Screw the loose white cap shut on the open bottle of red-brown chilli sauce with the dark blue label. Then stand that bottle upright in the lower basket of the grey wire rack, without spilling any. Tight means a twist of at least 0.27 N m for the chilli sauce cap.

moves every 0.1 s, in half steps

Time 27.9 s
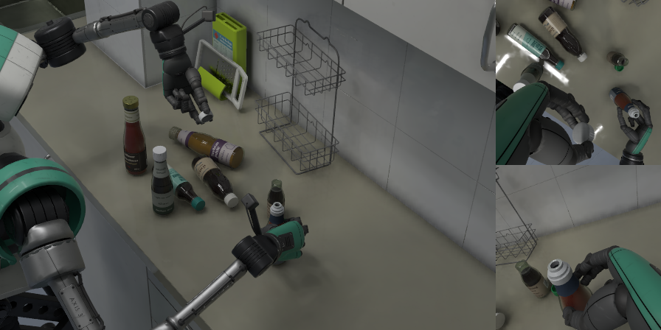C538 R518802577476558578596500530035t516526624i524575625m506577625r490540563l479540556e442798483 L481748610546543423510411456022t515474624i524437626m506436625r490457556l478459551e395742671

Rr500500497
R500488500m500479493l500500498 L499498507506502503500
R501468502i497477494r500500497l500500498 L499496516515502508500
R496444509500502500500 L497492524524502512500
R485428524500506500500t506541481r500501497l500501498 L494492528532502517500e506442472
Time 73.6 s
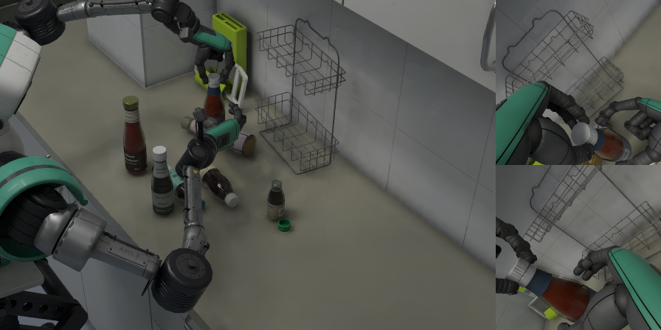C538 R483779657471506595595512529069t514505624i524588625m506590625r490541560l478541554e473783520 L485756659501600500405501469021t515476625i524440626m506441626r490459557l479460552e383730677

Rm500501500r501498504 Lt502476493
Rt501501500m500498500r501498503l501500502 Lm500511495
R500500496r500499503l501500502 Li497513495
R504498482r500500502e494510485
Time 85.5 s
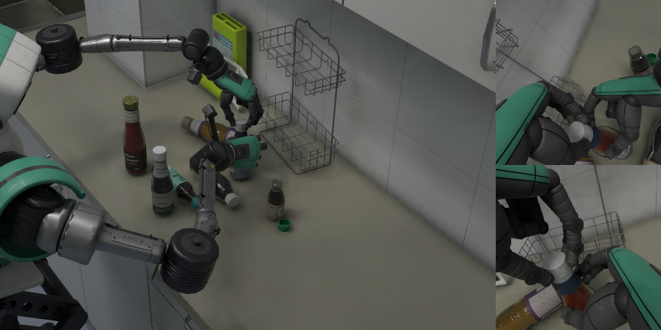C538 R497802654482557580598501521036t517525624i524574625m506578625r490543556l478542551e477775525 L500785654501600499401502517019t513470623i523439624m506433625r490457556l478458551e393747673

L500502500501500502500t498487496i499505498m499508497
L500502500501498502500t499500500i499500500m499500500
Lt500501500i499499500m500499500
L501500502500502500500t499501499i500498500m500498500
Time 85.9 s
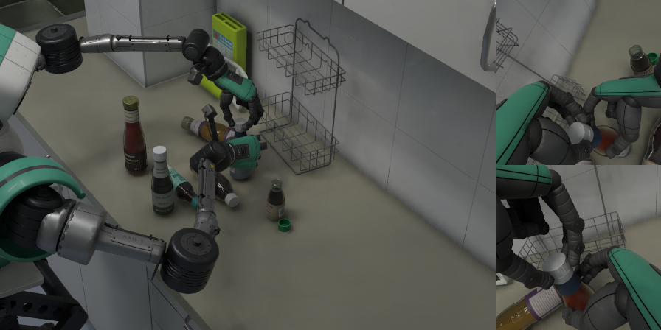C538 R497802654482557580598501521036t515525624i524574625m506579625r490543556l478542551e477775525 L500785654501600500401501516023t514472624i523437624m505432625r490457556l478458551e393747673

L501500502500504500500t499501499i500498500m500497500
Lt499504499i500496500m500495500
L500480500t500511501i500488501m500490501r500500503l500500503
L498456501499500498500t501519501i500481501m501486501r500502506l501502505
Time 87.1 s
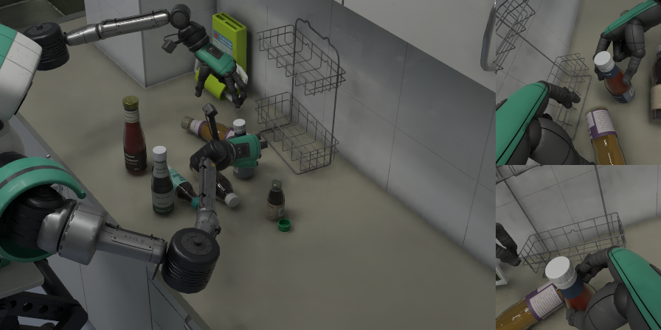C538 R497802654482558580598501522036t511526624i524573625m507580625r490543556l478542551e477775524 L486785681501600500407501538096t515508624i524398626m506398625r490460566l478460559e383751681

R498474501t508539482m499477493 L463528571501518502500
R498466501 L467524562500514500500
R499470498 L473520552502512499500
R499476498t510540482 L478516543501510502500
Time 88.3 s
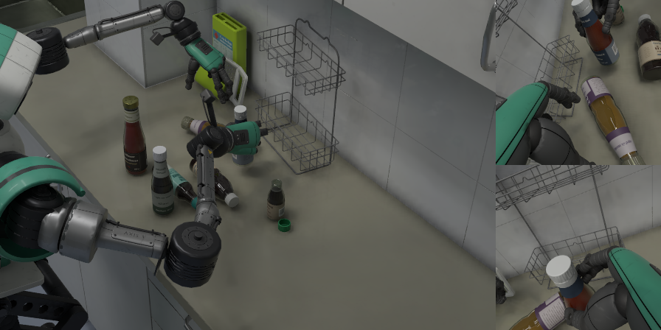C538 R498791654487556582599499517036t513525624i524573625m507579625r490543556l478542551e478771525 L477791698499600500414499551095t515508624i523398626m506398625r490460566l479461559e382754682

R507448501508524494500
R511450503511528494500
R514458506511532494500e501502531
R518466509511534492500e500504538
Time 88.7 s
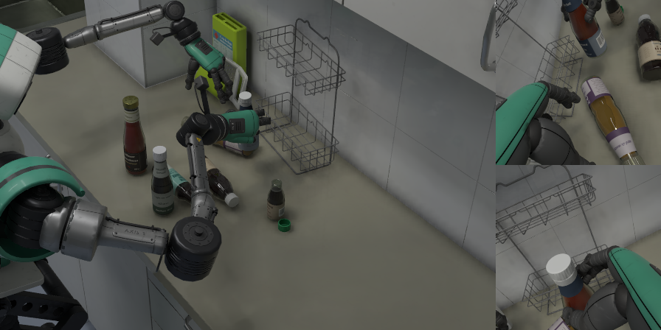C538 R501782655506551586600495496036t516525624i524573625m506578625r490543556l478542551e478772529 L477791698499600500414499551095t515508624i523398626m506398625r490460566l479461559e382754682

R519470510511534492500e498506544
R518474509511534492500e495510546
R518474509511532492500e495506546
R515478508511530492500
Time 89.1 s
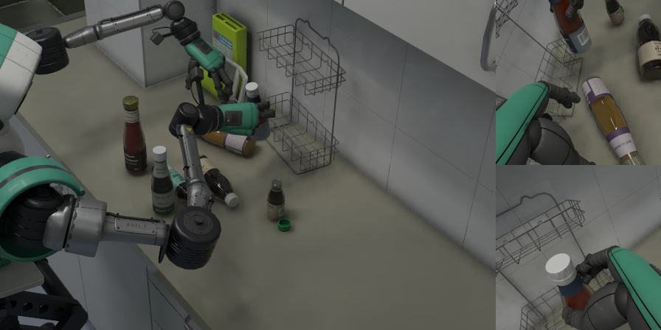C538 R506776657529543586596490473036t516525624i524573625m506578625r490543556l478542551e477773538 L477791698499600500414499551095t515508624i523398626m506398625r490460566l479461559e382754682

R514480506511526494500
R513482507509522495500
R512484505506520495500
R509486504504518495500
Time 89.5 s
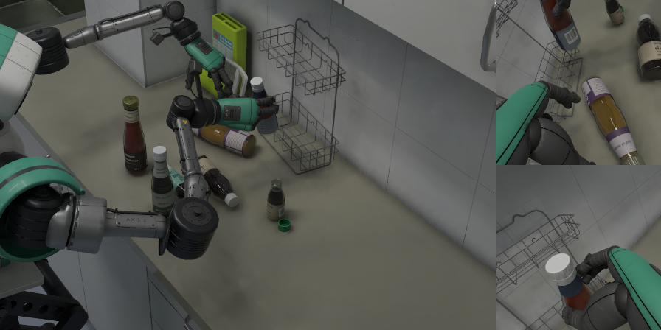C538 R509773658542538583591489459036t516525624i524573625m506578625r490543556l478542551e476774546 L477791698499600500414499550095t515508624i523398626m506398625r490460566l479461559e382754682

R506488503504514495500
R502492504504508498500
R500496500
hold
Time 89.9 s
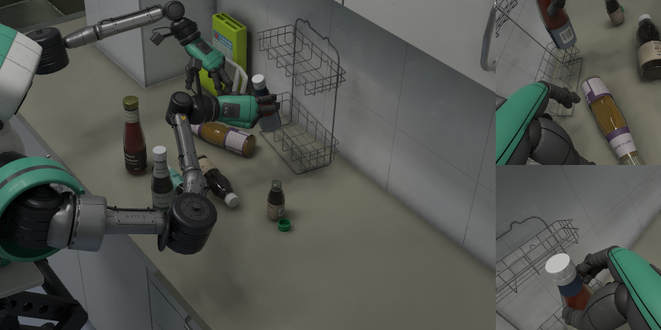C538 R511772659548535580588489453036t516525624i524573625m506578625r490543556l478542551e475774549 L477791698499600500414499550095t515508624i523398626m506398625r490460566l479461559e382754682

hold
Rt505541481m500480493
R503500501501500497500
R527506513502502490500
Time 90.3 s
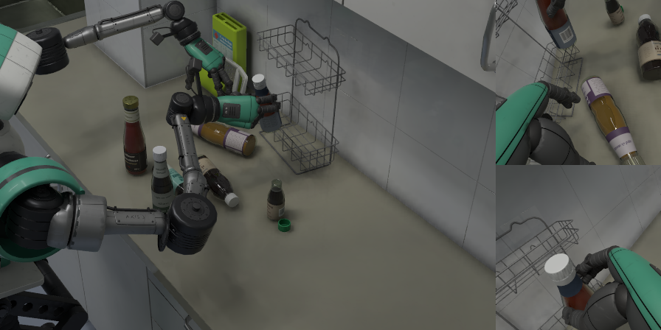C538 R511772659548535581587488453036t516525624i524573625m506578625r490543556l478542551e475774549 L477791698499600500414499550095t515508624i523398626m506398625r490460566l479461559e382754682

R556518525502504483500e493498522
R574530534502504478500e489500531
R578538536503502480500e485504537
R566552531498502496500e484508538
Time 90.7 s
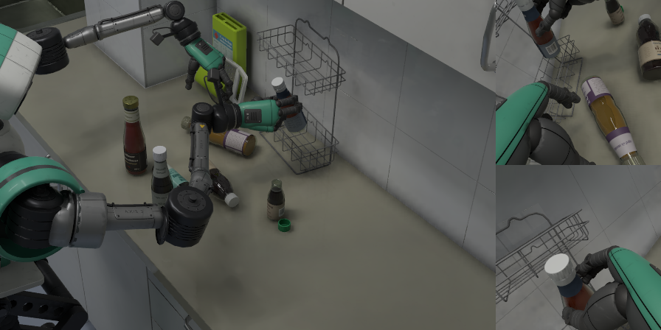C538 R524777665553527580584478451036t516525624i524573625m507578625r490543556l478542551e473774555 L477791698499600500414499550095t515508624i523398626m506398625r490460566l479461559e382754682

R551558523493502513500e485504535
R536548517488500524500 L497496499
R530532514484500529500
R524520512484500529500
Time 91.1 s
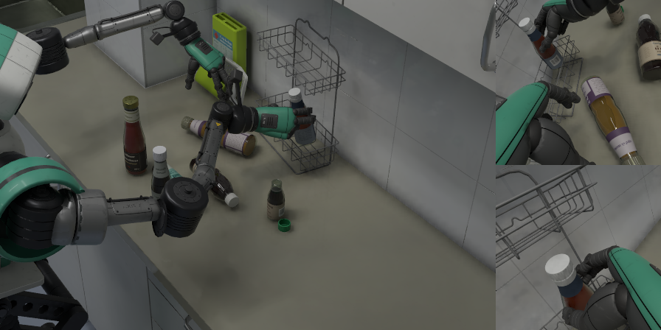C538 R534789670548543576587487452036t516525624i524573625m507578625r490543556l478542551e470774562 L477791698499600500414499550095t515508624i523398626m506398625r490460566l479461559e382754682

R522516511485500528500
R518514509488500524500
R513514507491500521500
R509518504493500513500
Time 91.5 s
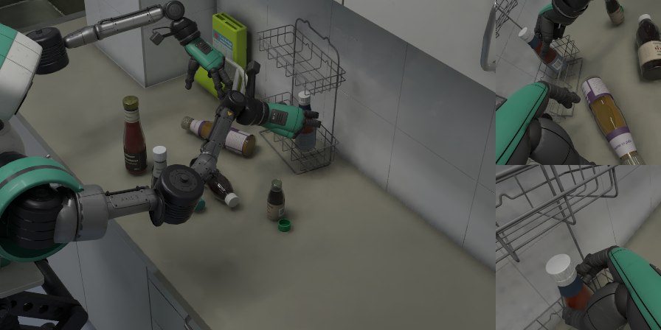C538 R537792672541555573588497453036t516525624i524573625m507578625r490543556l478542551e468771568 L477791698499600500414499550095t515508624i523398626m506398625r490460566l479461559e382754682

R505520502496500509500
R502516499
R499504498
hold
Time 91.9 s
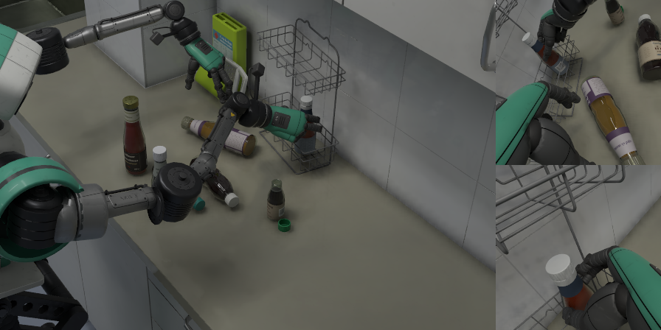C538 R538796672539558572588500453036t516525624i524573625m507578625r490543556l478542551e467771570 L477791698499600500414499551095t515508624i523398626m506398625r490460566l479461559e382754682

Rt504541481i497478494
hold
R500498500t502522493i499489497m500490497
R500500500t501500500i501500500m500499500
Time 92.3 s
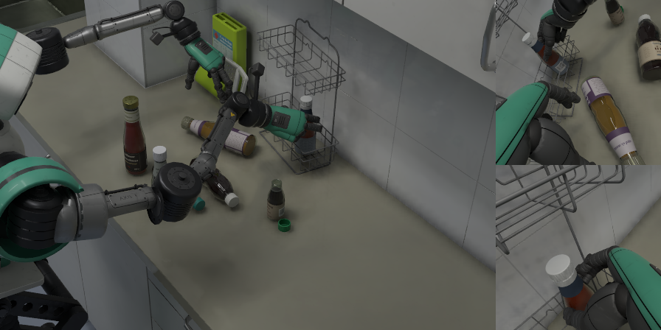C538 R538796672539558572588499453037t515525624i524574625m507579625r490543556l478542551e466771570 L477791698499600500414499551095t515508624i523398626m506398625r490460566l479461559e382754682

Rt501499500i500501500m500501500
Rt501499500i500501500m500501500
R497500499t501499500i500502500m500502500
Rt501498500i500502500m500502500
Rt500488500i500508500m500508500r500499502l501498502 L504504498502500499500
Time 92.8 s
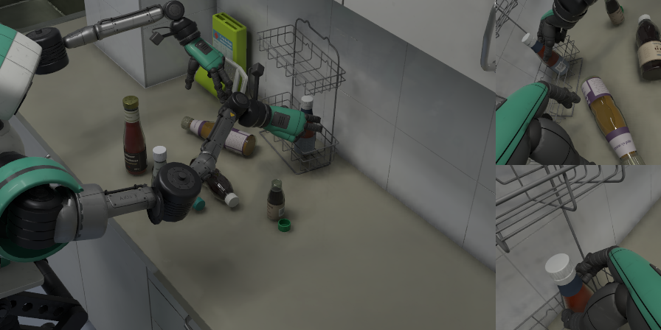C538 R538796672539558572588499453042t516522624i524576625m507581625r490543556l478542551e466771570 L477791698499600500414499550095t515508624i523398626m506398625r490460566l479461559e382754682

Rt500484500i500513500m500513500r500498506l500499503 L513514495504500500500
R495494491t499484500i500513500m500513500r500499505l501498506 L520526492507500501500
R491482478i500507500m500507500r500499503l500500504 L527530491507500501500
R481466460t500496500i499501500m500501500r500500502l500499502e531498448 L525530491507500501500
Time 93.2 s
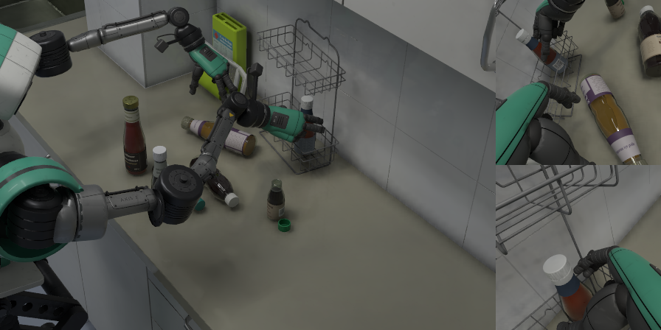C538 R537795670539558572588499453072t515505624i524590626m507595625r490541561l479540556e468771567 L481796697499600504414497550095t515508624i523398626m506398625r490460566l479461559e385755680

R471452445t500499500m499497500r500500502l500500502e536494431 L524526490507500501500
R466446439m499496500r500500503e534494426 L520524492509500500500
R465448437m500496500e529496431 L519522493
R469452444m500497500r500500502l500500501 L515520494506500499500
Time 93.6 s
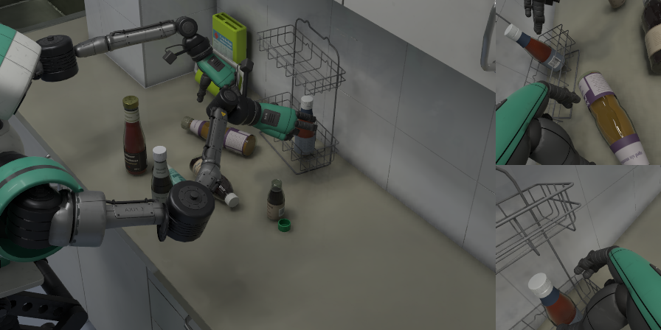C538 R530785659539558572588499453071t515504624i523589626m506591625r490541564l478540558e475770553 L485801696499600509414494550095t515508624i523398626m506398625r490460566l479461559e389756677

R472458451 L513516495504500500500
R480468465r500499501 L510510497
Rr500499501l501500501
hold
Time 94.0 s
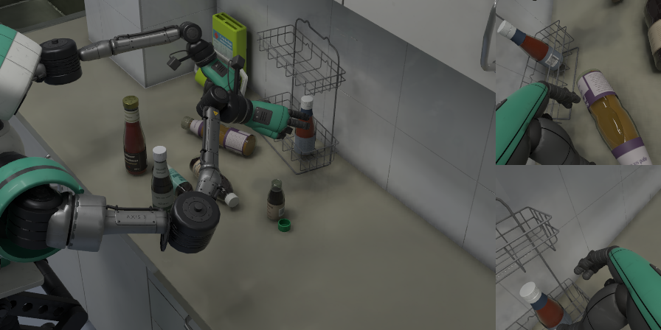C538 R526779651539558572588499453070t515504624i523589626m506590625r490541565l478540559e477770546 L487804695498599511414493550095t515508624i523398626m506398625r490460566l479461559e391757675

Rl501499501
R500498500 L500500500
L500502500
L502512499502502499500
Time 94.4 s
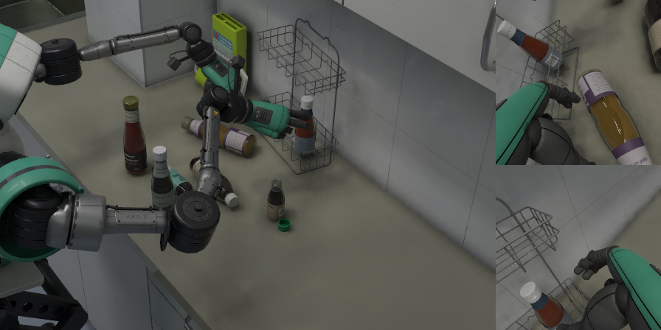C538 R526779651539558572588499453070t515504624i523589626m506590625r490540566l479539560e477770546 L487804695499599511414493550095t515508624i523398626m506398625r490460566l479461559e391757675

L502522499
L502526499500502500500
L499520498
L495510491496500502500
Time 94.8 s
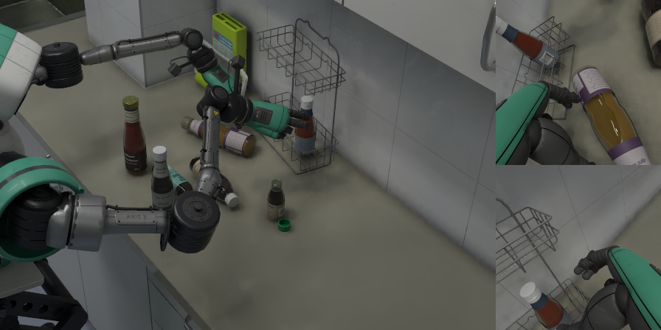C538 R526779651539558572588499453070t515504624i523589626m506590625r490540566l479539560e477770546 L488808695499599511414493551095t515508624i523398626m506398625r490460566l479461559e392759674

L490502485495500503500e485498510
L484496479493500504500
L483496475494500505500
L483498473492500506500i501501500
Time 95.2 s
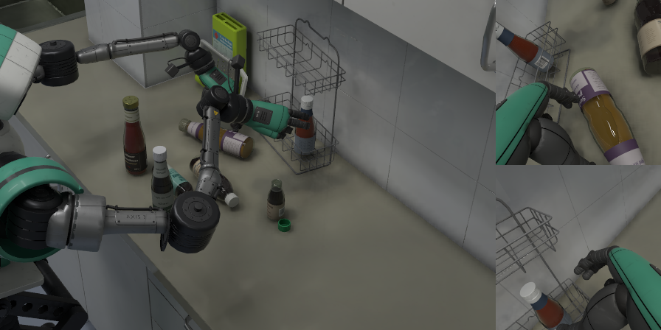C538 R526779651539558572588499453070t515504624i523589626m506590625r490540566l479539560e477770546 L485808691497600507414494551096t515508624i523398625m506398625r490460566l479461559e389759677

L482498471490500507500i501501500
L481500467489500508500
R500500500 L479502468489500508500
L479504468489500508500i501501500
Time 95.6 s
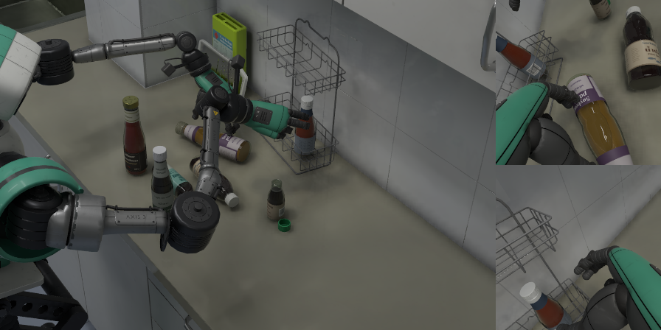C538 R526779651539558572588499453070t515504624i523589626m506590625r490540566l479539560e477770546 L482807686493600501415494552096t515508624i524397625m506398625r490460566l479461559e386760679

L479504468489500508500i501502500
L482500469489500508500
L481502467489502510500
L480504470491502509500i499499500
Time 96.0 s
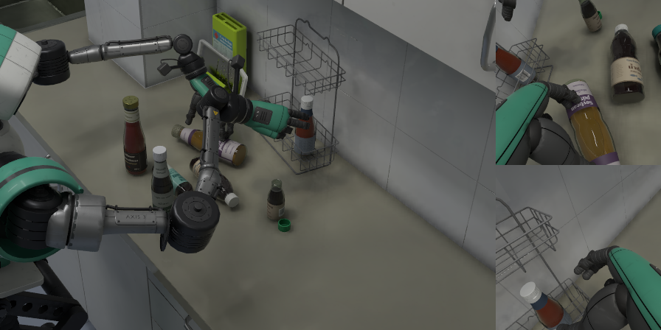C538 R526779651539558572588499453070t515504624i523589626m506590625r490540566l479539560e477770546 L478807678488599492415494552095t515508624i525399625m507398625r490460566l479461559e383761681

L482506473491500509500m500500501
L483510477491500509500
L488512481493500508500
L491512487497500506500e496498502
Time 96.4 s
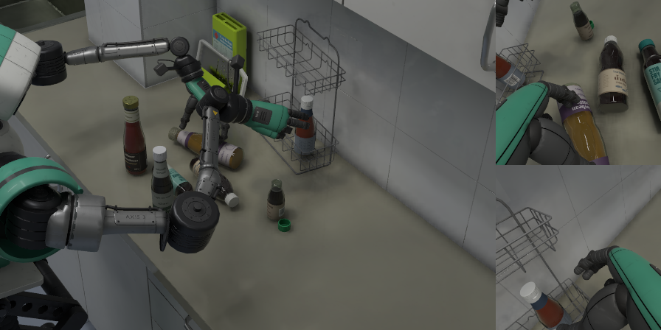C538 R526779651539558572588499453070t515504624i523589626m506590625r490540566l479539560e477770546 L474806673485598486415495553095t515508624i524398625m507398625r490460566l479461559e381762682

L492512489497500506500
hold
Lm498500501
hold
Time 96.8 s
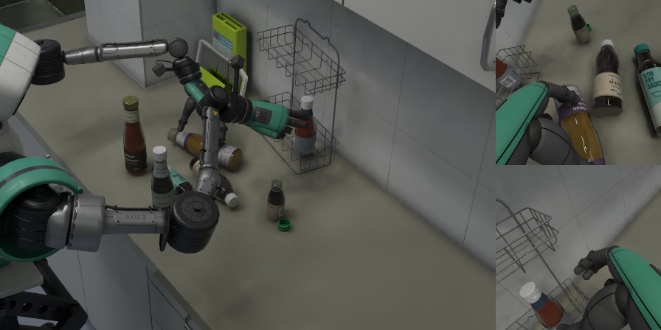C538 R526779651539558572588499453070t515504624i523589626m506590625r490540566l479539560e477770546 L473806671485597483415496553095t515508624i524398625m508398625r490460566l479461559e380762683

hold
Lm497501501
hold
Lm496501502
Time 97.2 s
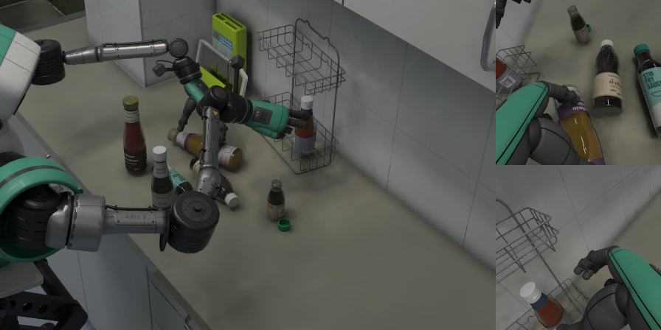C538 R526779651539558572588499453070t515504624i523589626m506590625r490540566l479539560e477770546 L473807671484597483415496553095t515508624i524398625m508398625r490460566l479461559e380762682

hold
Lm496501502
hold
hold
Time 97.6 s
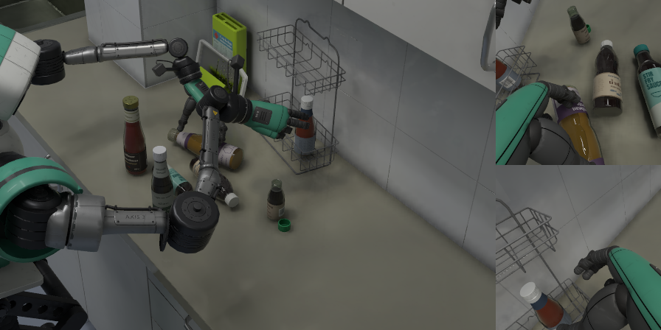C538 R526779651539558572588499453070t515504624i523589626m506590625r490540566l479539560e477770546 L473806671485597483415496553096t515508624i524398625m507397626r490460566l479461559e380762682

Lm496502500
hold
hold
hold
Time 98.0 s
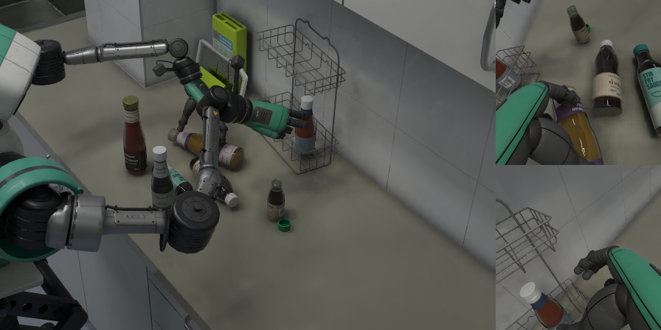C538 R526779651539558572588499453070t515504624i523589626m506590625r490540566l479539560e477770546 L473807671484597483416496553096t515508624i524398625m506397625r490460566l479461559e380762682

hold
hold
L500510504m498503501
hold
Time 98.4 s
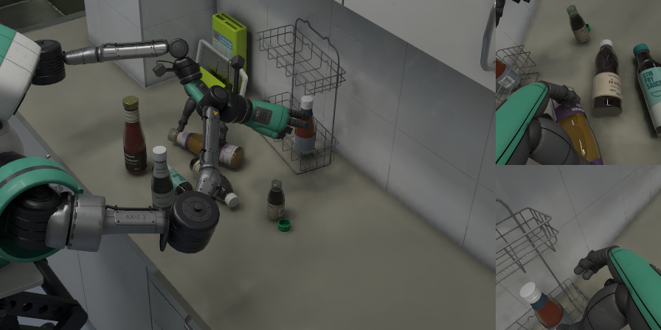C538 R526779651539558572588499453070t515504624i523589626m506590625r490540566l479539560e477770546 L473807671484597483415495553096t515508624i524398625m505398625r490460566l479461559e380762682

hold
hold
hold
hold
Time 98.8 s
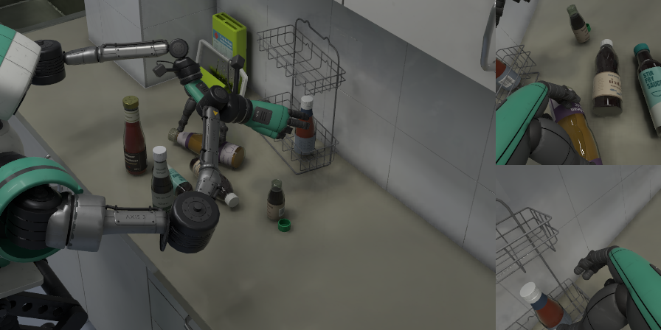C538 R526779651539558572588499453070t515504624i523589626m506590625r490540566l479539560e477770546 L473807671484597483415495553095t515508624i524398625m505398625r490460566l479461559e380762682

hold
Lm499502500
hold
hold
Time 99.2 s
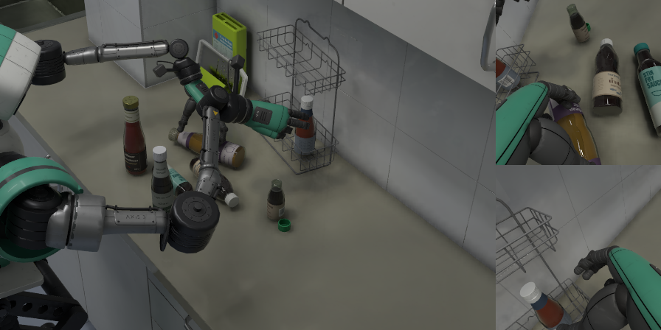C538 R526779651539558572588499453070t515504624i523589626m506590625r490540566l479539560e477770546 L473807671484597484415495553095t515508624i524398625m506399625r490460566l479461559e380762682

L501504506m500502501
L505502509
L506500511
L506500511
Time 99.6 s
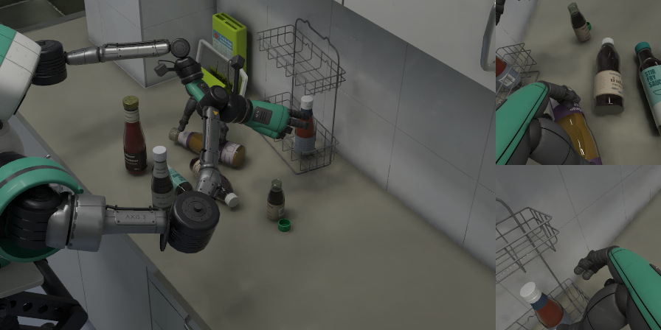C538 R526779651539558572588499453070t515504624i523589626m506590625r490540566l479539560e477770546 L474807672483597484415494553095t515508624i524398625m507399625r490460566l479461559e381762682

L506498511
L505498509m498501500
L503496505
L502492504m498500500
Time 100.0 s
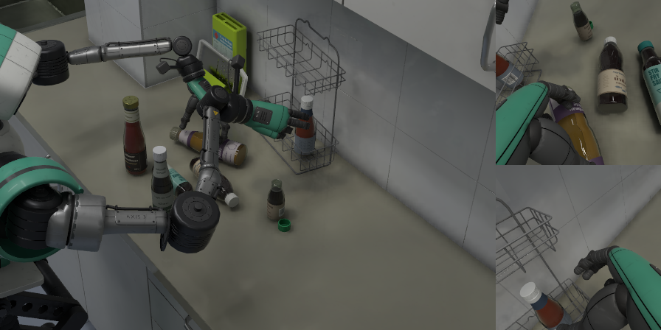C538 R526779651539558572588499453070t515504624i523589626m506590625r490540566l479539560e477770546 L475806674483597484415494553095t515508624i524398625m506399625r490460566l479461559e383761681

L501486502
L500478500m501499500
L499466498
L498450501
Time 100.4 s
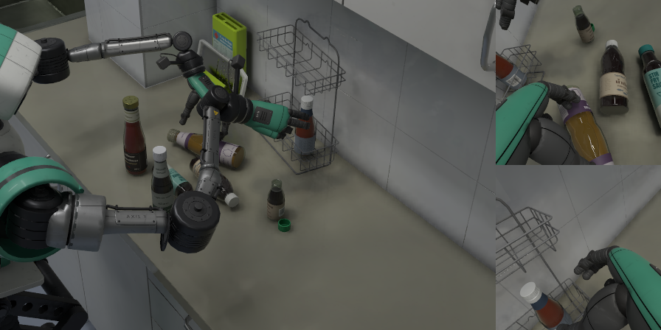C538 R526779651539558572588499453070t515504624i523589626m506590625r490540566l479539560e477770546 L475802674483597484415493553095t515508624i524398625m506399626r490460566l479461559e383760681

L492434506
L481426512
L473430517
L467438519e474470516
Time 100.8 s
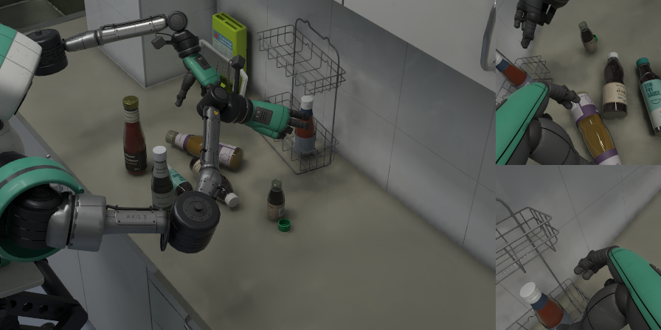C538 R526779651539558572588499453070t515504624i523589626m506590625r490540566l479539560e477770546 L472789676483597484415494553095t515508624i524398625m506399626r490460566l479461559e381755683

L467450519
L473460517
L484478508
L493490504
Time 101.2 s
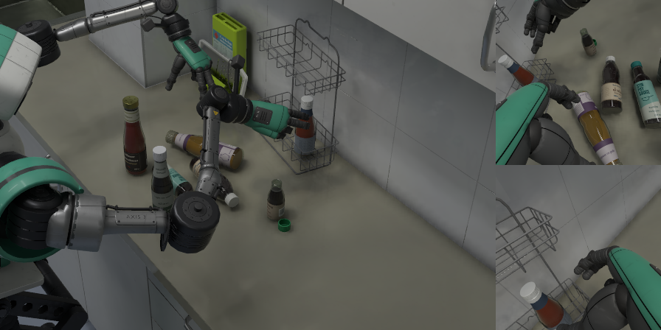C538 R526779651539558572588499453070t515504624i523589626m506590625r490540566l479539560e477770546 L467781679483597484415494553095t515508624i524398625m506399626r490460566l479461559e376751685

hold
hold
hold
L504522487502500499500
L509548475504498498500
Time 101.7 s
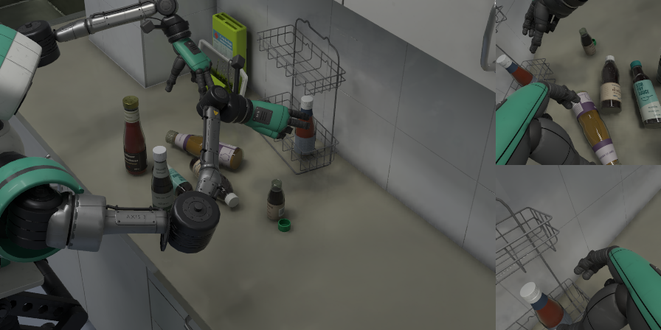C538 R526779651539558572588499453070t515504624i523589626m506590625r490540566l479539560e477770546 L467783678483597485415493553095t515508624i524398625m506399626r490460566l479461559e376751685

L514566466504496498500
L514568466504496498500
L512564467504496498500
L509556470504496498500e496518500
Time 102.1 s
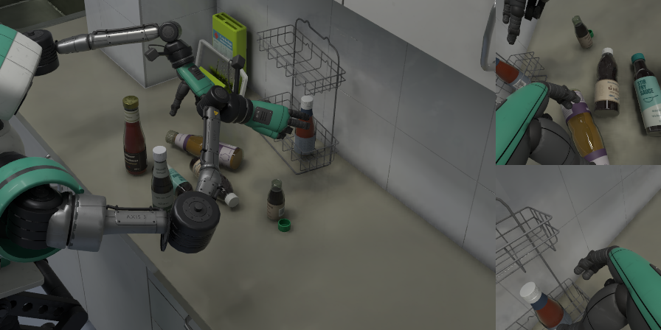C538 R526779651539558572588499453070t515504624i523589626m506590625r490540566l479539560e477770546 L470797671484598487414493550095t515508624i524398625m506399626r490460566l479461559e375757686

L509546475e497512499
L508538480503498496500
L505534488
L502528499
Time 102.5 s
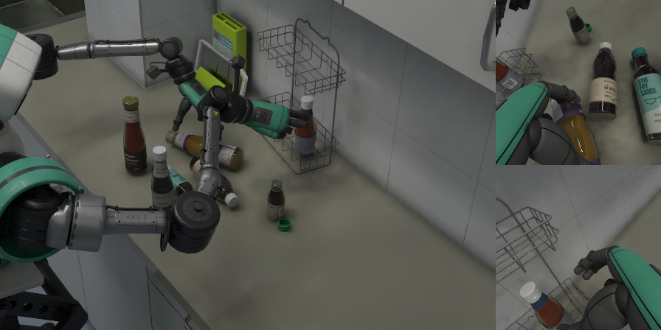C538 R526779651539558572588500453070t515504624i523589626m506590625r490540566l479539560e477770546 L471804668486598488413493549095t515508624i524398625m506399626r490460566l479461559e375760686

L500520504
L502514504
L504506507502500499500
L506500511504500498500
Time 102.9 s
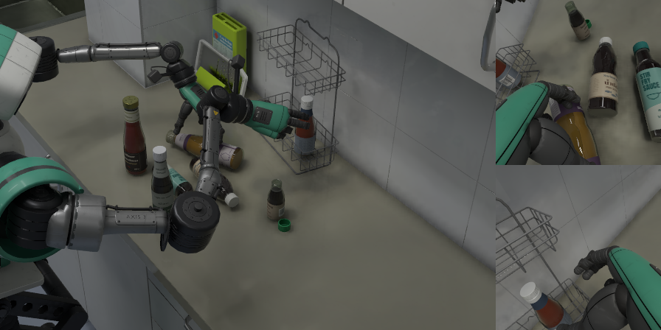C538 R526779651539558572588499453070t515504624i523589626m506590625r490540566l479539560e477770546 L472807669486598489413494549095t515508624i524398625m506399625r490460566l479461559e375762685

L509496518507500496500
L513494520509500495500
L513496525511500494500
L513498525511500494500
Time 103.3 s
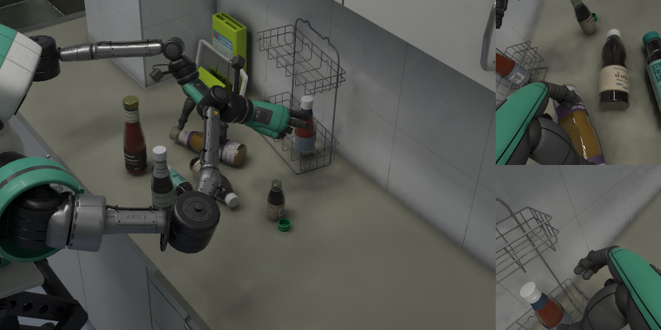C538 R526779651539558572588499453070t515504624i523589626m506590625r490540566l479539560e477770546 L474806674490599495413493548095t515508624i524398625m506399625r490460566l479461559e376761685

L512498523511500494500
L514500522509500495500
L511500521509500495500
L509500518507500496500
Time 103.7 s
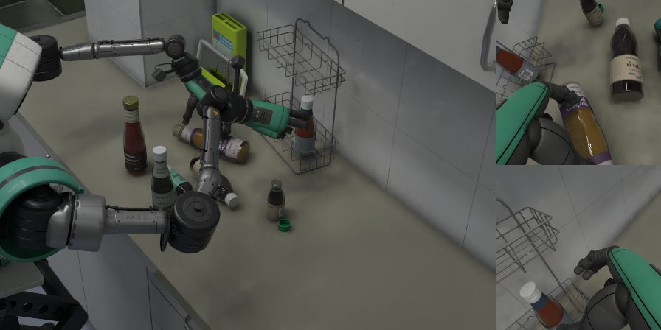C538 R526779651539558572588499453070t515504624i523589626m506590625r490540566l479539560e477770546 L477806679493600501413493548095t515508624i524398625m506399625r490460566l479461559e378760684

L506502512505500497500m500499500
L504502507504500498500
L502498504
L500494500502500499500
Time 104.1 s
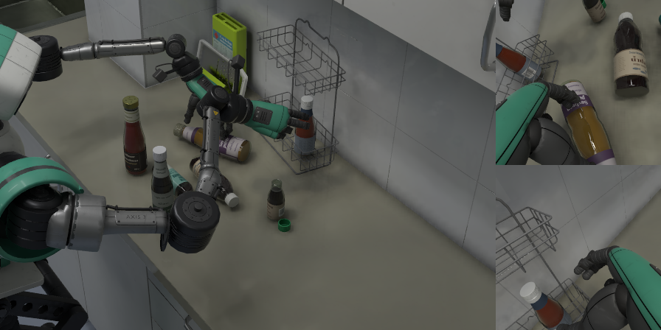C538 R526779651539558572588499453070t515504624i523589626m506590625r490540566l479539560e477770546 L478806680494600503412493548095t515508624i524398625m506398625r490460566l479461559e378760684

L500490500
L500488500
L500480500
L497472499
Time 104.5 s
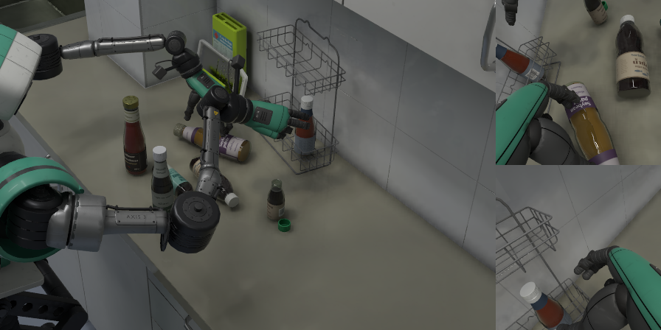C538 R526779651539558572588499453070t515504624i523589626m506590625r490540566l479539560e477770546 L478803680494600504412493548095t515508624i524398625m506398625r490460566l479461559e378759684

L490456503e494476505
L484440508
L478426514
L475424513
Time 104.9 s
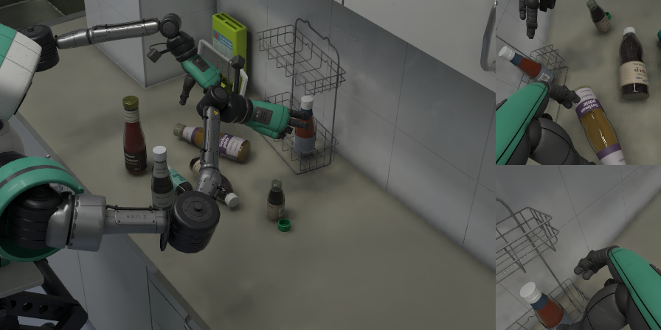C538 R526779651539558572588499453070t515504624i523589626m506590625r490540566l479539560e477770546 L475793682495600504412493548095t515508624i524398625m506398625r490460566l479461559e376754686

L477430512
L482442509
L489468506
L496486502
